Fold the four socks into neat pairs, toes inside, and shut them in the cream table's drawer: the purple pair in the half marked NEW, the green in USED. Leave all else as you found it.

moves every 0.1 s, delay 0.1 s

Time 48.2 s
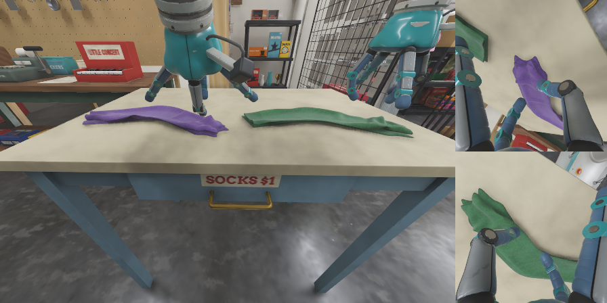C535 R576524331500600500406500533044t500471623i596500609m500529623r404500609e627474276 L492525325500588548500548412026t500520623i595500610m500480623r404500608e422459296 E500534

B435500497
B439500497
B443500496
L500499500 B450501496
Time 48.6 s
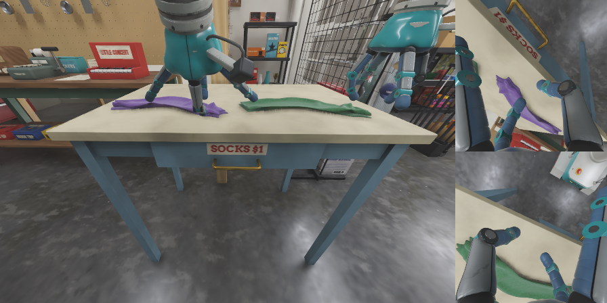C535 R576524331500600500406500533044t500471623i596500609m500529623r404500609e627474279 L492526325500588548500548412026t500520623i595500610m500480623r404500608e422459300 E500534

B457501497
B466500499
B475500499
B485500499
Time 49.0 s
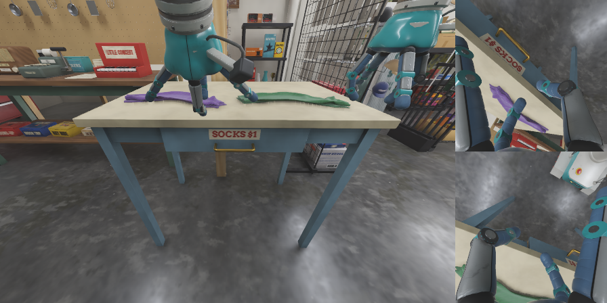C534 R576524331500600500406500533044t500471623i596500609m500529623r404500609e627474280 L492525325500588548500548412026t500520623i595500610m500480623r404500608e422459301 E500534

hold
hold
hold
hold
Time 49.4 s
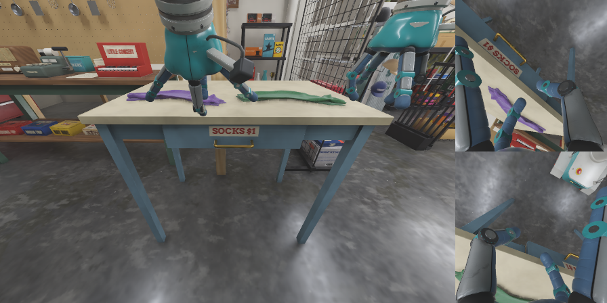C535 R576525331500600500406500533044t500471623i596500609m500529623r404500609e627474279 L492526325500588548500548412026t500520623i595500610m500480623r404500608e422459300 E500534

hold
hold
L506510504504500500500 B500500500
L512521509508500500500
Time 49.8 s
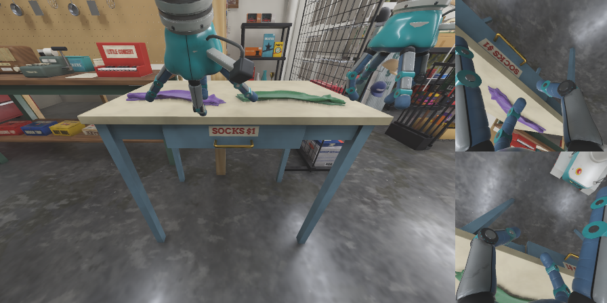C535 R576525331500600500406500533044t500471623i596500609m500529623r404500609e627474279 L492526325500588548500548412026t500520623i595500610m500480623r404500608e422459300 E500534

L517530512510501500500
L519536516512501500500
L519539517514501500500
L519539518514501500500
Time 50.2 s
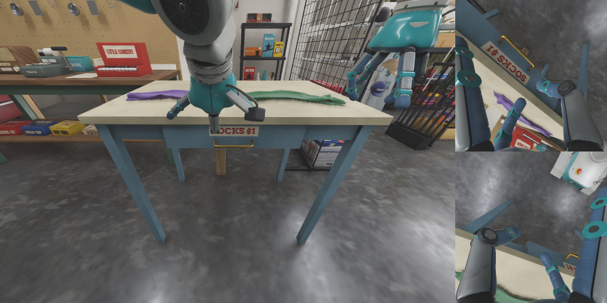C535 R576525331500600500406500533044t500471623i596500609m500529623r404500609e627474279 L500541332500579562500562421026t500520623i595500610m500480623r404500608e434472302 E500534

L516537522511501500500
L511535525509500500500
L507532524507500500500
L505527522505501500500
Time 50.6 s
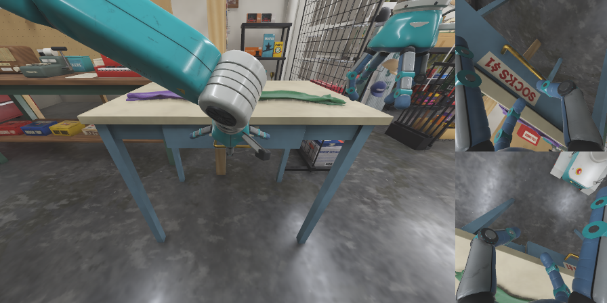C535 R576525331500600500406500533044t500471623i596500609m500529623r404500609e627474279 L506555341501569573499573431026t500520623i595500610m500480623r404500608e442482301 E500534

L504521518504501499500
L503516513503500499500
L501508507502500500500
hold
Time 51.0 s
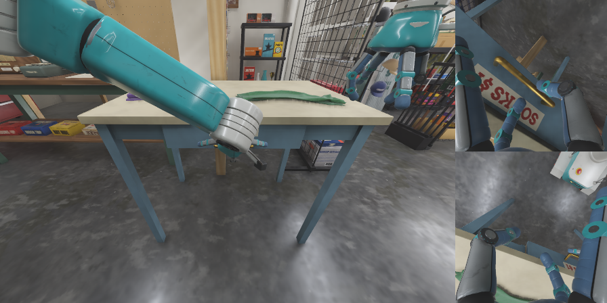C535 R576524331500600500406500533044t500471623i596500609m500529623r404500609e627474279 L508566349501564577499577436026t500520623i595500610m500480623r404500608e447491298 E500534

hold
hold
L500504507
L501510515
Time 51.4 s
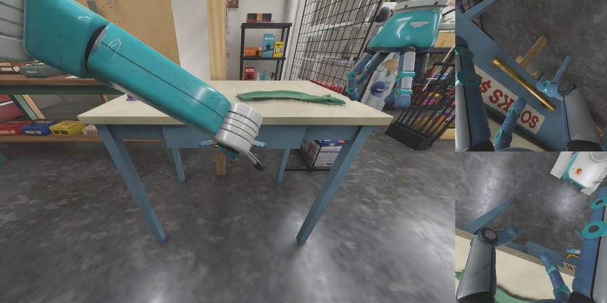C535 R576524331500600500406500533044t500471623i596500609m500529623r404500609e627474279 L508566350501564577499577436026t500520623i595500610m500480623r404500608e447492298 E500534

L501510516
L500507512
L500504506
L499500502
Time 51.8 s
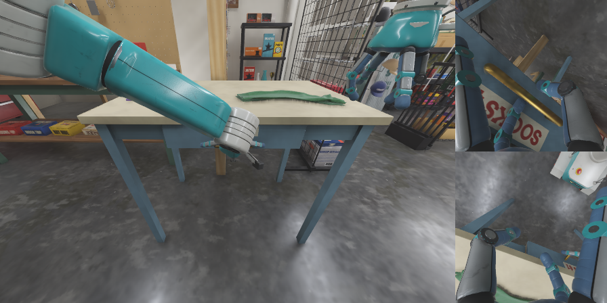C535 R576525331500600500406500533044t500471623i596500609m500529623r404500609e627474279 L509571356501564577499577436025t500520623i595500610m500481623r404500608e450495296 E500534

Lm500498501
hold
Lt500495500m500501501
Lt500494500m500503501
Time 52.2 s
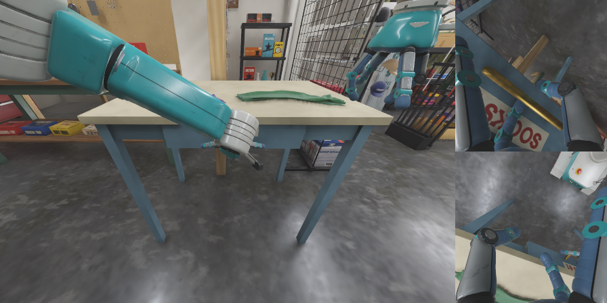C535 R576524331500600500406500533044t500471623i596500609m500529623r404500609e627474279 L509571356502563577499577437024t500520623i595500610m500482622r404500608e451496296 E500534

Lt500494500m500503501
Lt500494500m500504501
Lt500494499m500505500
Lt500494500m500505500
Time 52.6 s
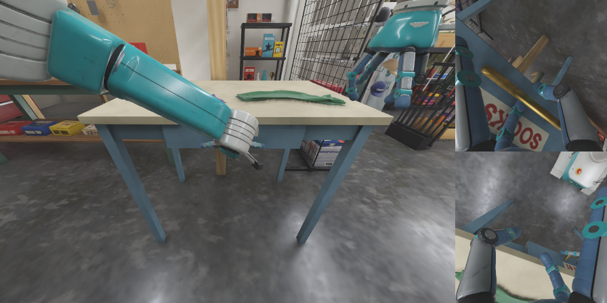C535 R576525331500600500406500533044t500471623i596500609m500529623r404500609e627474279 L509571357501564577499577436013t500512624i595500610m500486624r404500608e451496296 E500534

Lt500494500m500506500
Lt500495500m500506500
Lt500495500m500506500
Lm500506499
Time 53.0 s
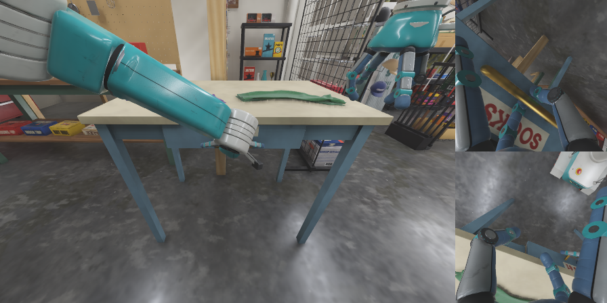C535 R576525331500600500406500533044t500471623i596500609m500529623r404500609e627474279 L508571357501564577499577436001t500506624i595500610m500491624r404500608e451496296 E500534

Lt500495497i501500499m500508496r501500501
Lt500488493i498500501m500517490r505500504
Lt500494497i494500505m500508496
Lt500495498i495500504m500506497r505500504
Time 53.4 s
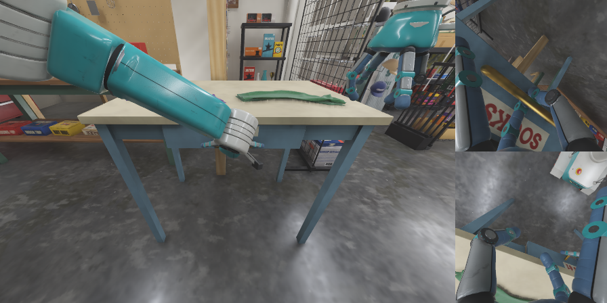C535 R576525331500600500406500533044t500471623i596500609m500529623r404500609e627474279 L509571357501564577499577436000t500503623i593500611m500495623r406500610e451496296 E500534

Lt500496498i498500501r505500504
L500498498r505500504
L500498491i502500498r505500503
L500498481t500496497m500506496r503500502
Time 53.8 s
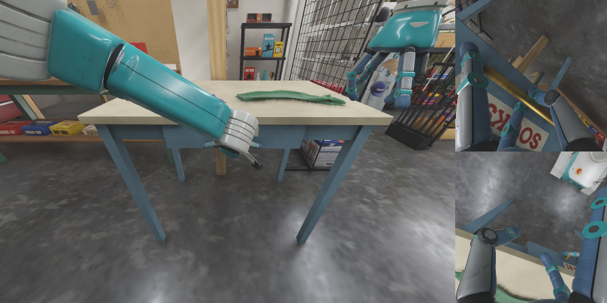C535 R576525331500600500406500533044t500471623i596500609m500529623r404500609e627474279 L509571356501564577499577436000t500504624i587500616m500494624r411500615e450496296 E500534

L500499469t500497497m500505496e497494502
L500499459t500497498e500491503
L500499452m500509496e501494502
L500499450e502497500
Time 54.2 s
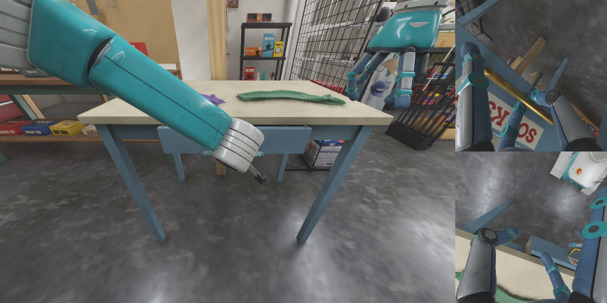C535 R576524331500600500406500533044t500471623i596500609m500529623r404500609e627474279 L508571339502563577499577437000t500502622i586500616m500492624r414500616e449492298 E500534

L500499451t500497499e510494499
L500499451e514496498
L500499451
L499500452m500509495
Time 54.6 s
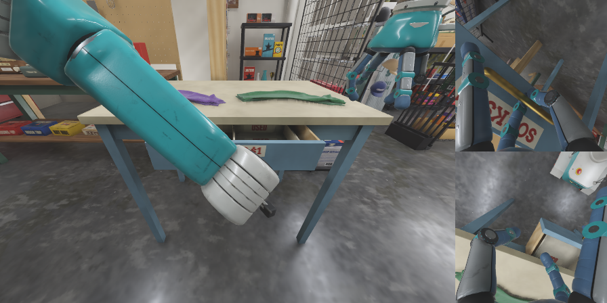C535 R576525331500600500406500533044t500471623i596500609m500529623r404500609e627474279 L508571322502563577499577437000t500502623i586500616m500491625r414500616e452491297 E500534

L500500458t500494497m500514493r499500499e513506495
L500499465t500488493m500522486r501500500e518499495
L500499474t500484489i502500499m500528480r504500502e517497495
L500499482i501500500r506500503e509501496
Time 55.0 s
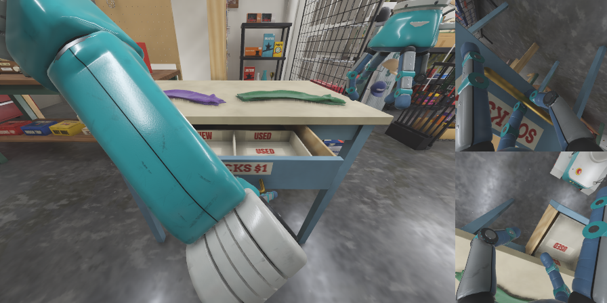C535 R576524331500600500406500533044t500471623i596500609m500529623r404500609e627474279 L508571304502564577499577436000t500499622i586500616m500493624r415500616e459491295 E500534

L500498491i499500500
Lr504500502
Li499500501r503500502
Lr503500502
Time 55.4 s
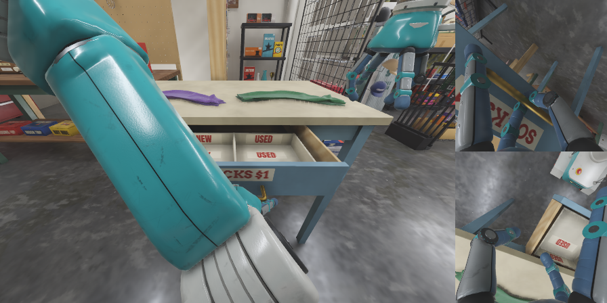C535 R576525331500600500406500533044t500471623i596500609m500529623r404500609e627474279 L508571302502564577499577436000t500499621i583500619m500493625r420500619e460492295 E500534

Lt500491493i504500498m500522485r497500499
Lt500499499i504500497m500510495r491500495
Lt500508502i510500493m500498499r489500493
Lt500516502i509500493m500490499r489500492
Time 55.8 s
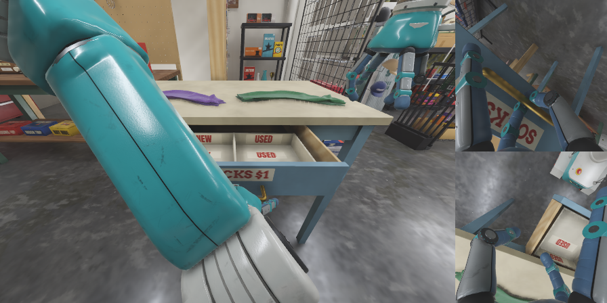C535 R576525331500600500406500533044t500471623i596500609m500529623r404500609e627474279 L508571302502564577499577436000t500501622i587500616m500492625r414500616e460492295 E500534

Lt500518501i508500494m500488498r491500493
L500499499i505500495m500488499
Lm500493500
Lr497500498
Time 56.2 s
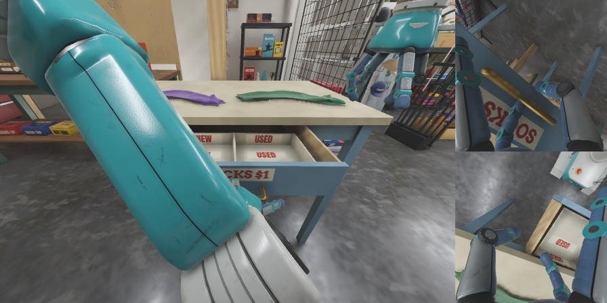C535 R576525331500600500406500533044t500471623i596500609m500529623r404500609e627474279 L508571302502564577499577436022t500518623i595500610m500482623r406500610e460492295 E500534

L500497498i503500497
R500499503 L499490491499500500500i503500497e506491500
R499499508 L498482485498499500500e509480502
R499500513 L493473488492499501500e495472508
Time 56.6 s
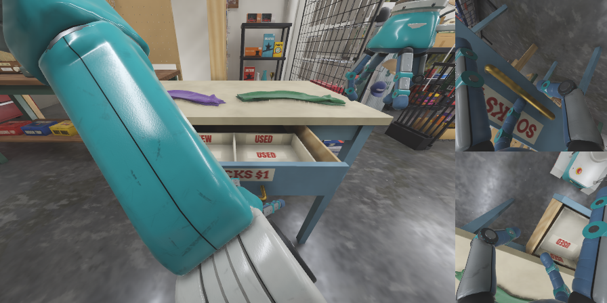C535 R576525332500600500406500533044t500471623i596500609m500529623r404500609e627474280 L507569300502565576499576435025t500519623i593500612m500481623r403500608e461491295 E500534

R499500516 L488467495486499501500e477467513
R499500518 L485465501484499500500
R499500517 L484464504483497499500t500505500i505500495m500495500
R499500515 L482467506485493497500t500509500m500491500
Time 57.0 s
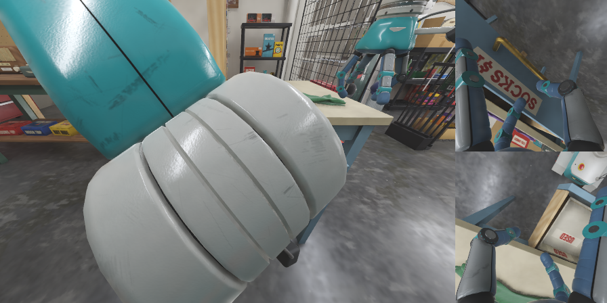C535 R576525340500600500406500533044t500471623i596500609m500529623r404500609e623475283 L502555298500579562500562421025t500519623i592500612m500480623r404500608e453477299 E500534

R499500513 L481470508487489496500
R499500512 L480472510488487496500i503500497
R499499513 L480472510489486496500i503500497
R499499513 L480472510489486496500
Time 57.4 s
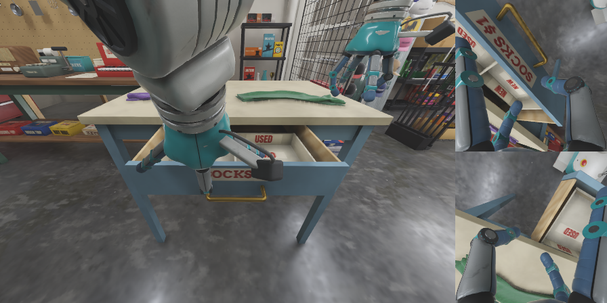C535 R575526346500600500406500533044t500471623i596500609m500529623r404500609e618475287 L493543302496590544517544412042t500528623i593500611m500472623r404500608e435465302 E500534

R499500512 L480473511488487496500
R499500512 L480475516489486496500
R499499513 L481480522491485496500
R499500513 L483487533493484496500
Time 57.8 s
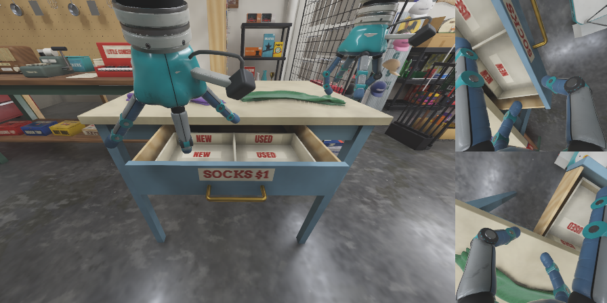C535 R575527352500600500406500533044t500471623i596500609m500529623r404500609e614476290 L484532308494596528538528412043t500528623i593500612m500472623r404500608e420459300 E500534

R500500513 L485493543494484496500
R500500513 L485496548495483496500
R499499513 L485497548495483497500
R499499513500499500500 L485497547495483497500
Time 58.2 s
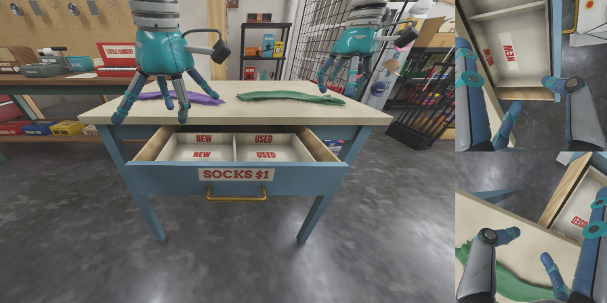C535 R575527358500600500406500533044t500471623i596500609m500529623r404500609e608476293 L478530327494598517561517423043t500528623i593500612m500472623r404500608e413460298 E500534

R499500513 L485497547495483497500
R499500513 L485496548496483497500
R500499512 L486496547496484496500
R500499512 L486496546496484496500
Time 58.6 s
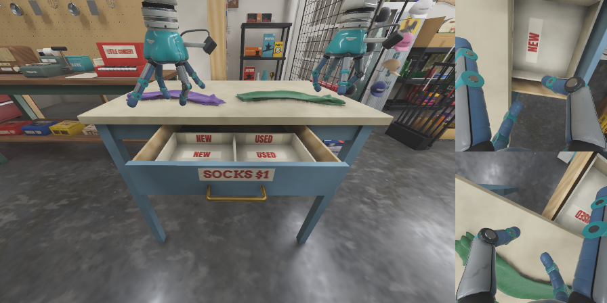C535 R574528365500600499405500532044t500471623i596500609m500529623r404500609e599475297 L471529351497600506581506442043t500528623i593500612m500472623r404500608e418465300 E500534

R499500511 L486497542496485497500
R499500509 L489497535497487498500
R500499506 L491497527498490499500
R500498503 L494496516499494499500
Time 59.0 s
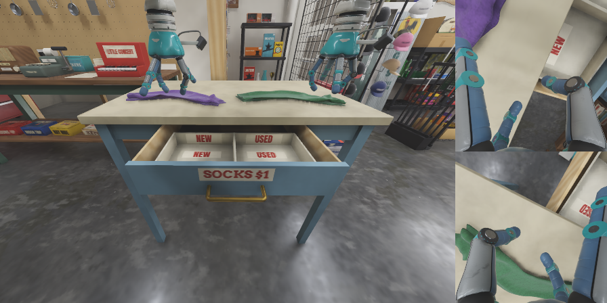C535 R574528369500600499405500532044t500471623i596500609m500529623r404500609e593475299 L466529365499600500590500457043t500528623i593500612m500472623r404500608e429468301 E500534

hold
L499498501
hold
hold
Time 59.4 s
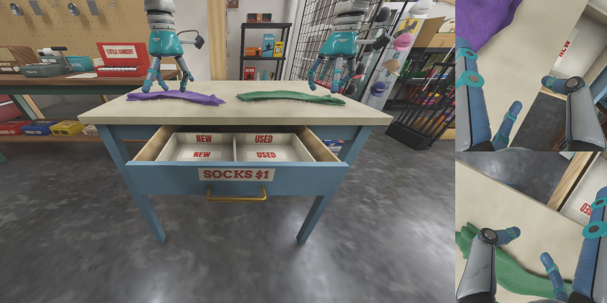C535 R574528370500600500405500532044t500471623i596500609m500529623r404500609e591475299 L465528368500600499592499461043t500528623i593500612m500472623r404500608e436470302 E500534

hold
B506500500
B519500499
B534500497
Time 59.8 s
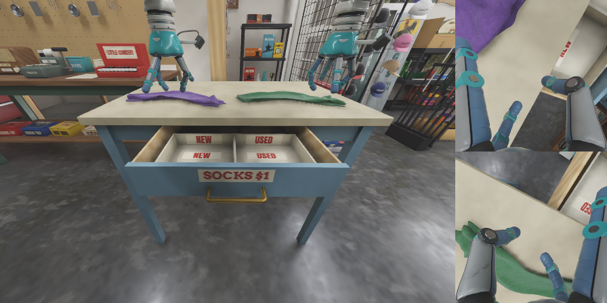C534 R574528370500600500405500532044t500471623i596500609m500529623r404500609e591475299 L465528368500600500592500461043t500528623i593500612m500472623r404500608e436470302 E500534

R500501503500500500500 B545500496
R500500501 B551500494
B555499494
B552499495
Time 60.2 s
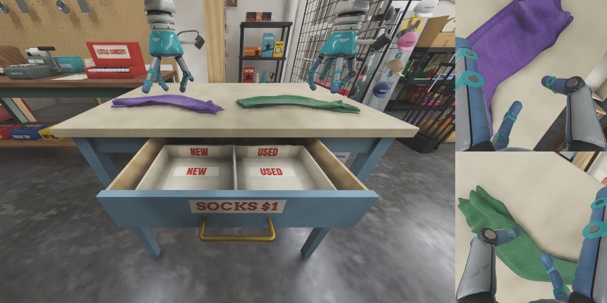C535 R574528370500600500405500532044t500471623i596500609m500529623r404500609e591475296 L465528368500600499592500461043t500528623i593500612m500472623r404500608e436470298 E500534

B545499498
B534499500
B518499502
hold
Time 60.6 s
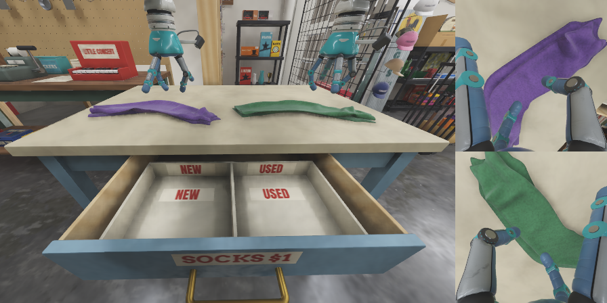C535 R574528370500600500405500532044t500471623i596500609m500529623r404500609e591475297 L465528368500600499592500461043t500528623i593500612m500472623r404500608e436470300 E500534

L499497496501500500500
hold
hold
hold
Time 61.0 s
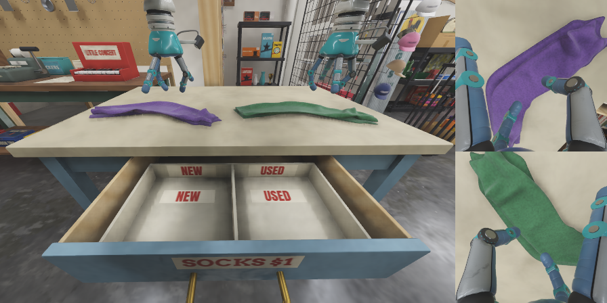C535 R574528370500600500405500532044t500471623i596500609m500529623r404500609e591475299 L465528368500600500592500461043t500528623i593500612m500472623r404500608e435470302 E500534

hold
hold
hold
hold
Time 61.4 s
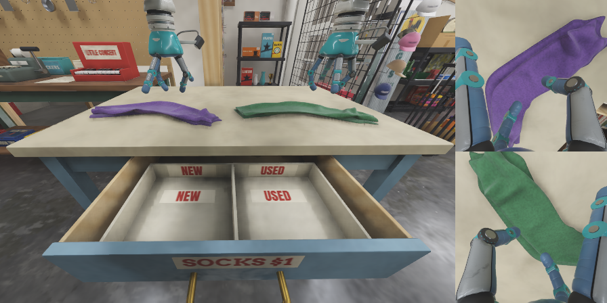C535 R574528370500600500405500532044t500471623i596500609m500529623r404500609e591475299 L465528368500600500592500461043t500528623i593500612m500472623r404500608e435470302 E500534

R500500499 L500500499
R500510499 L500510500500499500500
R499521500 L500521501
R499525501 L500526501501499500500
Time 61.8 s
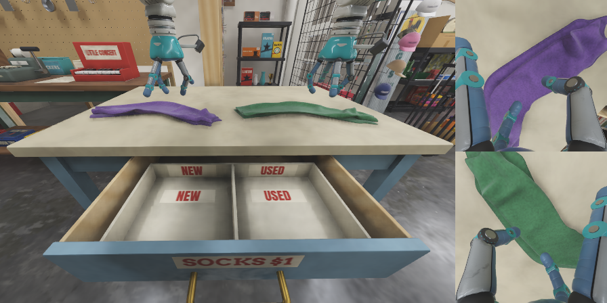C535 R574532370500600500405500532044t500471623i596500609m500529623r404500609e591476299 L465532368500600499592500461043t500528623i593500612m500472623r404500608e436471302 E500534

R499523500 L500524501501499500500
R500517499 L500519500
R501512499 L501514499
R500507499 L500507499
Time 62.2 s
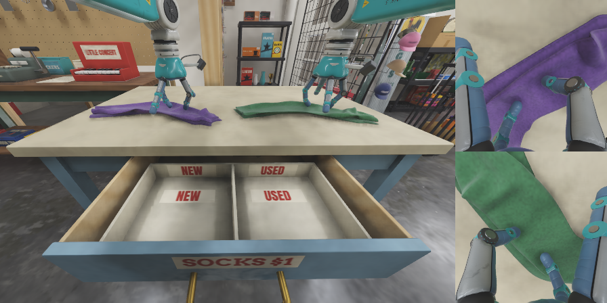C535 R574541370500600500405500532044t500471623i596500609m500529623r404500609e588481299 L465542369500600500593500462043t500528623i593500612m500472623r404500608e439477301 E500534

hold
hold
Lm500499501
hold
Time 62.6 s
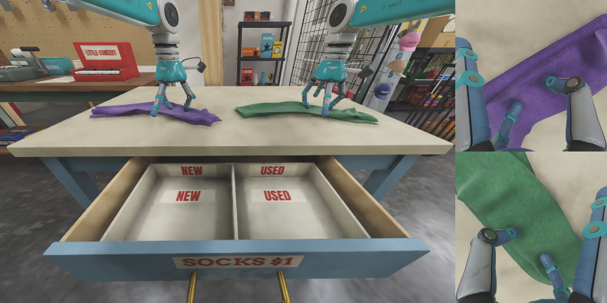C535 R574542370500600500405500532044t500471623i596500609m500529623r404500609e588482299 L465543369500600500593500462043t500528623i593500612m500472623r404500608e439478301 E500534

Lt500501501
Rt500505500m500496501 Lt500497501m500503501
R500500499m500496500 Lt500496500m500504500
R500501500t500506500m500495500 Lt500495500m500505500
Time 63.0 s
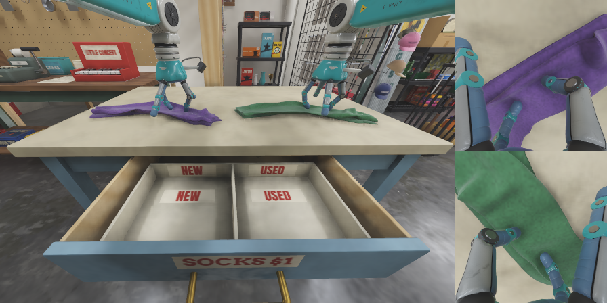C535 R574542370500600500405500532039t500474623i596500609m500527623r404500609e588482300 L465543369500600500593500462040t500527624i593500612m500473623r404500608e439478302 E500534

Rt500506500m500494500 Lt500494500m500506500
Rt500505500 L500501499t500495500
Rt500505500m500495500 Lt500495500m500505500
Rt500505500m500495500 Lt500495500m500505500
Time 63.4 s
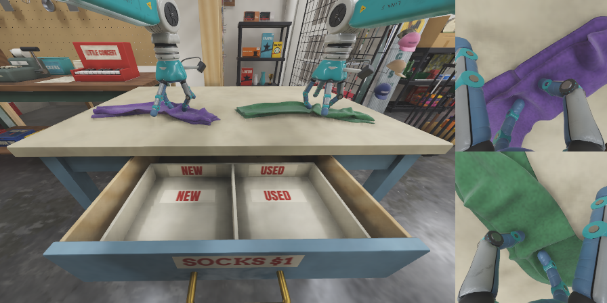C535 R574542371500600500405500532029t500480623i596500609m500522623r404500609e587482300 L465543369500600500593500462030t500522623i593500612m500478623r404500608e440478302 E500534

Rt500505500m500495500 Lt500495500m500505500
Rt500505500m500495500 Lt500495500m500505500
Rt500505500m500495500 Lt500495500m500505500
Rt500505500m500495500 Lt500495500m500505500
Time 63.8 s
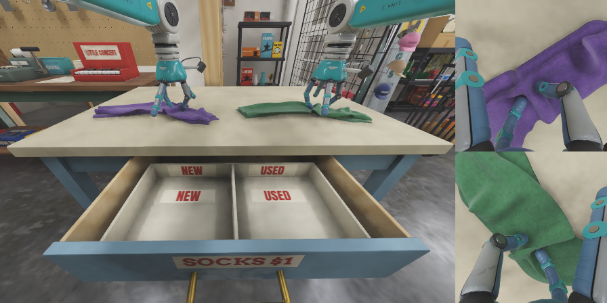C535 R574542371500600500405500532018t500486623i596500609m500517623r404500609e587482300 L465543369500600500593500462019t500515623i593500612m500483623r404500608e440478301 E500534

Rt500505500m500495500 Lt500495500m500505500
Rt500505500m500495500 L500502499t500495500m500505500
Rt500505500m500495500 Lt500495500m500505500
Rt500505500m500494500 L500501499t500495500m500505500
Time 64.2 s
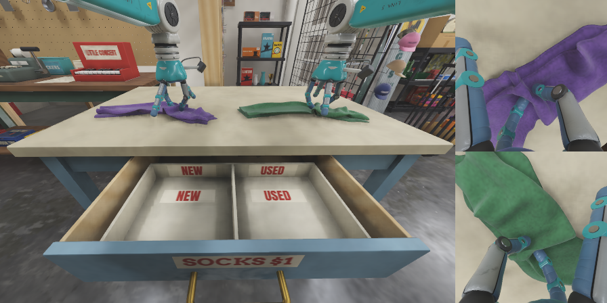C535 R574542371500600500405500532009t500491623i596500609m500513624r404500609e587482300 L465543369500600500593500462010t500511623i593500612m500487623r404500608e440479302 E500534

Rt500505500m500494500 Lt500495500m500506500
Rt500506499m500493499 Lt500494499m500506499
Rt500503498m500496498 Lt500493499m500505499
R501502499t500509495i499500501m500487493r501500501 Lt500494497i503500497m500508496
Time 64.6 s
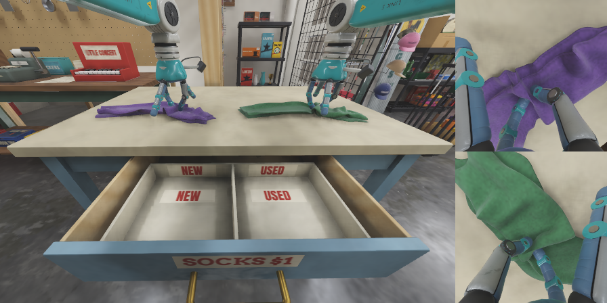C535 R573542371500600500405499532004t500493625i596500609m500511625r404500609e587482300 L465542369500600501593500462004t500507625i593500612m500489625r404500608e440478302 E500534

Rt500514492i496500503m500480488r504500503 Lt500489493i501500499m500516491r503500502
R501501499t500517490i494500505m500476485r505500504 L500501499t500484489i498500501m500524485r505500505
Rr505500504 Li496500503m500524485r505500505
Ri495500504r505500504 Li496500503r505500504
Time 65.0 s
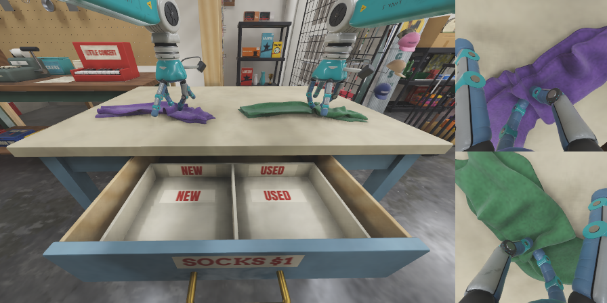C535 R574542371500600500405500532002t500495624i591500613m500511624r408500612e588482300 L465542369500600500593500462002t500506624i589500615m500490624r407500612e440478301 E500534

Ri495500504r505500504 Li497500502r505500504
Ri494500504r506500504 L500501499r506500505
Ri494500504r506500504
Ri497500502r506500504 Li501500499r502500501
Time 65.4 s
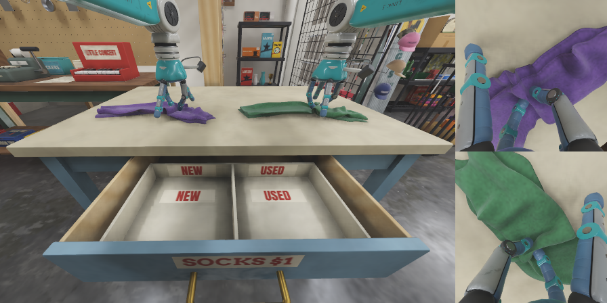C535 R574542371500600500405500532002t500495624i585500617m500511624r414500617e588482300 L465542369500600500593500462002t500506624i583500619m500490624r414500617e440478301 E500534

R500499499i496500502r506500503 L500499499
R500493499500500499500 L500491498500501499500r502500501
R500484499 L501480498500503499500i503500498r504500502
R500473498501500499500i497500502r504500502 L501465496501506498500
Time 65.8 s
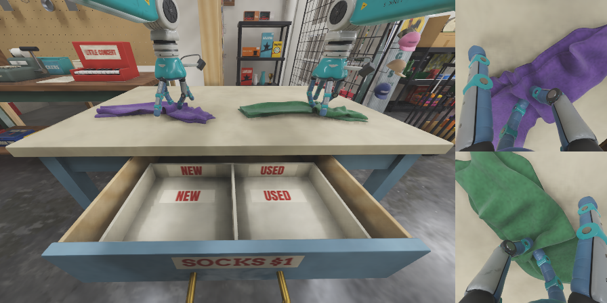C535 R574540370500600500405500532002t500495624i581500619m500510624r420500620e588481299 L465540368501600500592500461002t500506624i581500620m500490624r416500618e438477301 E500534

R500466498502500500500i496500502r504500502 L503455493503509496500r504500502
R497460498503500499500 L502453488503513495500r504500502
R492457497503500499500i499500501 L504455485503516495500r504500502
R489455496504499499500i499500500 L505455485504517494500r504500502
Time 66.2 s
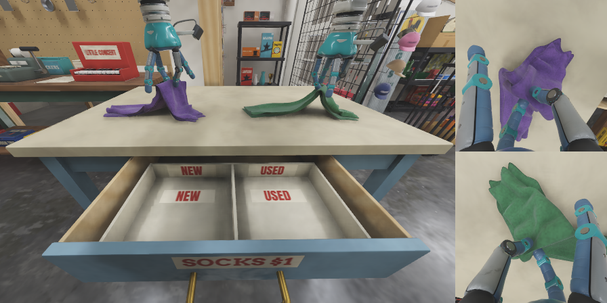C535 R573526370502600503405501532002t500495624i578500621m500510624r424500622e593475299 L466522365506600503584496447002t500506624i582500620m500490624r421500620e427467301 E500534

R486455494506498498500 L506456484504517494500
R482454492507496498500i501500499 L506458482504517494500r502500501
R479455491507493498500i499500500 L507460481504517494500
R478458490507490498500i498500501 L508463479503517494500r501500500
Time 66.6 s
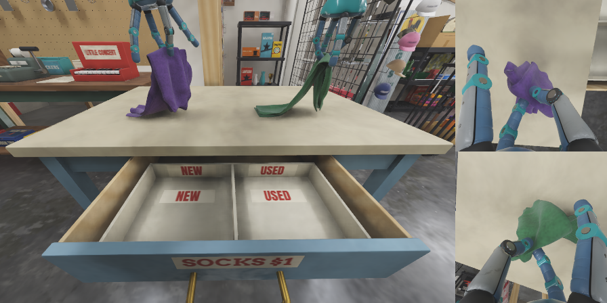C535 R565504367504599514403501526002t500495624i578500621m500510624r424500622e597463297 L470502358518598507565494424002t500506624i582500620m500490624r424500622e414456298 E500534

R479461489507488499500 L509466477503517494500
R481465489507483499500 L510467476504517494500
R483467488506479500500 L510468476504517494500
R487472488504474500500 L511474473504517494500
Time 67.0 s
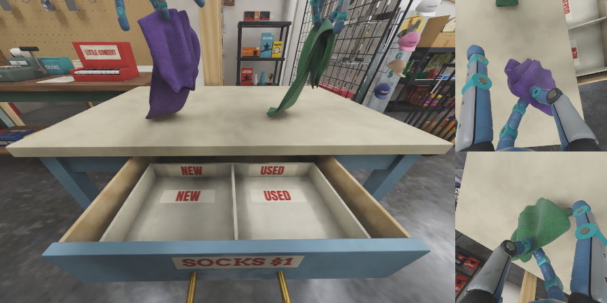C535 R557490364502597524400501505002t500495624i575500622m500510624r424500622e599457296 L474489349527596507545494411002t500506624i582500619m500490624r425500622e409453295 E500534

R491478488502470500500 L511482471503517494500
R495485487501465501500 L512489470503517494500
R498491484501461501500 L513494469504516494500
R500495481500458500500 L513496471503515495500
